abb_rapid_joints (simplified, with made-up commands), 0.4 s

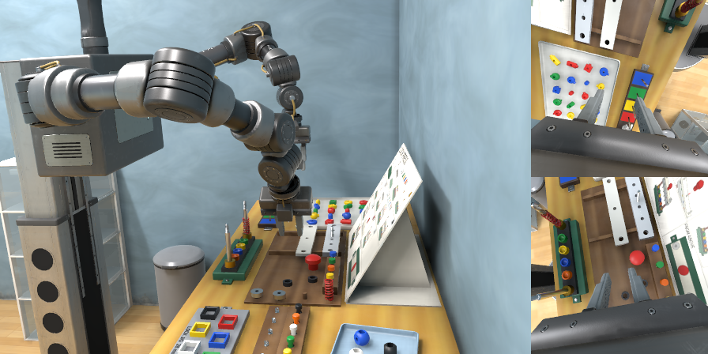R joints 96 30 -119 99 -35 11 -108, 533 -104 116, 0 50 -87, 100 0 0, 31. L joints 114 35 -125 112 -64 10 -107, 493 278 182, 0 0 -100, -100 0 0, 54. Torso joints 729. Base. Camera 687 -1191 502, -18 96 -23, 98 17 -6
T_ROB_R: MoveAbsJ [95.8,29.7,-119.0,99.4,-35.1,11.2,-108.1], v10, fine, tool0;
T_ROB_R: g_MoveTo 31.2;
T_ROB_L: MoveAbsJ [113.8,35.5,-125.1,112.2,-63.8,10.1,-107.0], v10, fine, tool0;
T_ROB_L: g_MoveTo 53.6;
Set_torso [728.8];
Set_base [0.0,0.0,0.0];

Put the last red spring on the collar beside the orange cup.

T_ROB_R: MoveAbsJ [93.5,31.1,-123.7,81.4,-33.3,24.7,-121.0], v300, fine, tool0;
